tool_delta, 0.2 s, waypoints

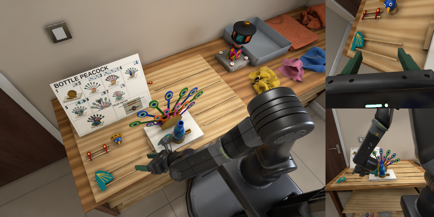R -68 844 256, -77 61 17, 52 46 72, 78. Base. Camera 944, 1 85 53, 100 -2 0

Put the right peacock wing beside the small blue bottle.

R514461534511476508518 B500500500
